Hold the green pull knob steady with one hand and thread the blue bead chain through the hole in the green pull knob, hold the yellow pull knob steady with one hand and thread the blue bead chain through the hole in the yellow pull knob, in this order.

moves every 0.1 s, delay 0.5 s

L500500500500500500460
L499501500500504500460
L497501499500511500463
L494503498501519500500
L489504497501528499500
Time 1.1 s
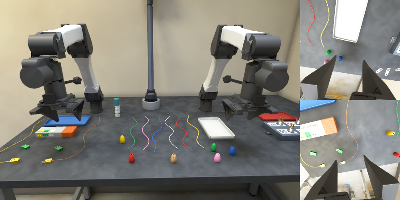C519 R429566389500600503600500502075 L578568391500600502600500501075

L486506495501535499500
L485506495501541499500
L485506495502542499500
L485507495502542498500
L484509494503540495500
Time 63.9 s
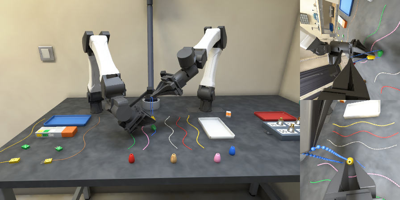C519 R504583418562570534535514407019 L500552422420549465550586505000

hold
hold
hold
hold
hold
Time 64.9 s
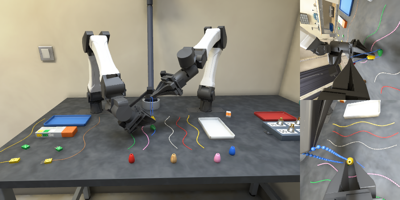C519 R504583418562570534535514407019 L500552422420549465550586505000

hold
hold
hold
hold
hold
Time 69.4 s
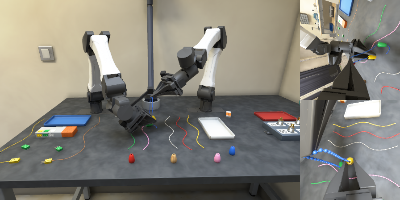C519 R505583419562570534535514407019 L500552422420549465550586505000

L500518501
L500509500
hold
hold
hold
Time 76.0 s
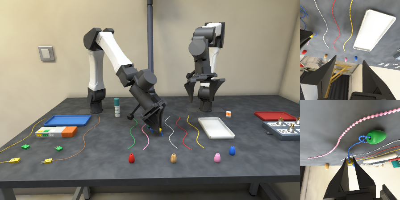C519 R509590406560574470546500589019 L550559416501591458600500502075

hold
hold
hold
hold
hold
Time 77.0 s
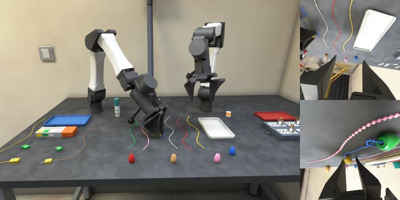C519 R510593403560574469546500589032 L550559416501591458600500502075

R498485499500501501500
R496476497500502501540
R487469495501505502540
R477466496503507503540
R464465495505512506520
R454465495507515508500
R452465495507516508500
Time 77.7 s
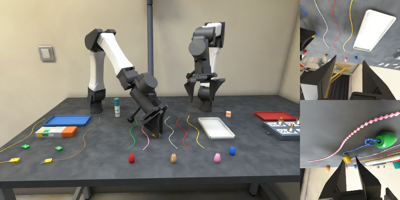C519 R509591404559575470546500589032 L550559416501591458600500502075

R453466494507516508500
R456467494506515508500
R459469495506514507500
R467475497504511505500
R477482499503508504500
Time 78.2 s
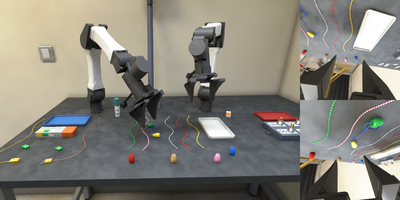C519 R496576402548581467559499581075 L550559416501591458600500502075

R488490500
hold
R498497499500501500500
R499498499
hold
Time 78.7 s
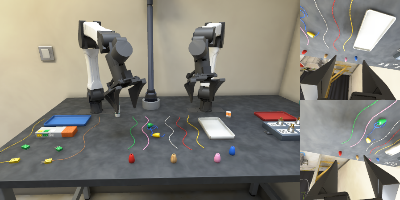C519 R476562399529590466576500564075 L550559416501591458600500502075

hold
hold
hold
hold
hold
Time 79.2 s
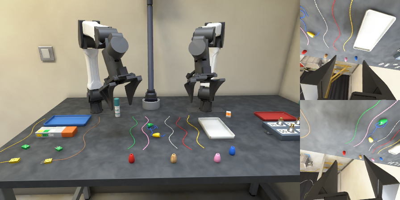C519 R473560399526591467579500562075 L550559416501591458600500502075

hold
hold
hold
hold
hold
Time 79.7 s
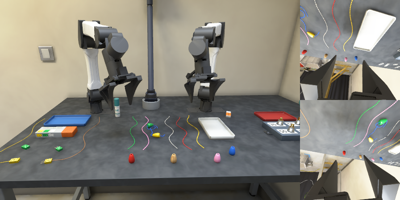C519 R473560399526591467579500562075 L550559416501591458600500502075

hold
hold
hold
hold
hold
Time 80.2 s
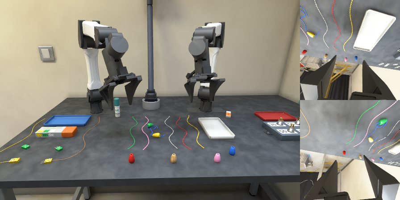C519 R473560399526591467579500562075 L550559416501591458600500502075

done
